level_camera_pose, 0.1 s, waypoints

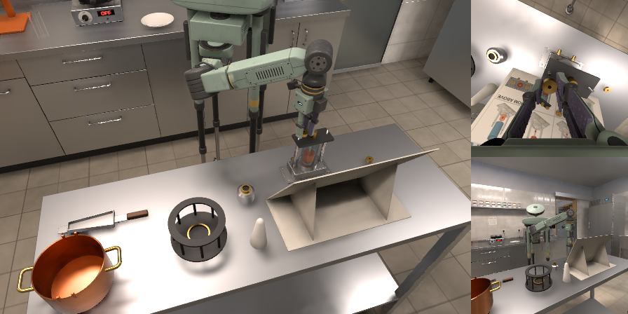R 210 674 766, -1 100 0, 79 1 62, 24. Base. Camera 886, 0 72 70, 100 0 0
R552668442499600500579501562024 B500500500

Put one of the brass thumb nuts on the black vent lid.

R552669442500600500579500561014 B500501500
